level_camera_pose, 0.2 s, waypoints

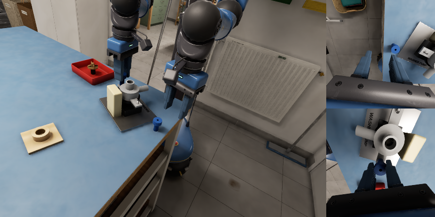R -84 308 551, 0 100 0, -45 0 -89, 26. L 87 297 392, -1 100 0, -76 -1 66, 42. Base. Camera 418, 11 61 79, 98 -17 0
R479577388500600500455500411026 L522574348499600500424499566042 B500500500

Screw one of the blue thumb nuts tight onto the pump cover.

R479577388500600500417500444018
